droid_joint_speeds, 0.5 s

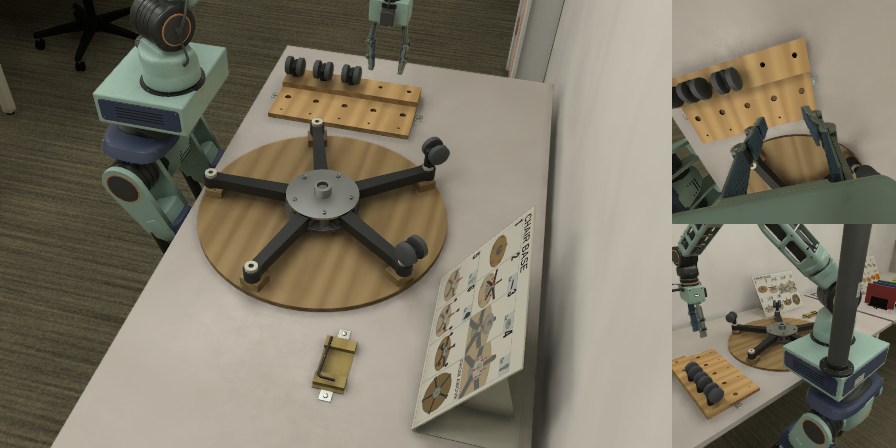R joints -57 40 -37 93 28 56 101, 482 275 159, -1 0 -100, 100 0 -1, 63. Torso joints 388. Base. Camera 736 -1272 1116, -17 69 -70, 97 25 1

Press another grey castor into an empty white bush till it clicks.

[0.01, 0.00, 0.00, 0.00, 0.00, 0.00, -0.01, 0.55, 0.000, -0.151, 0.125, 0.000]
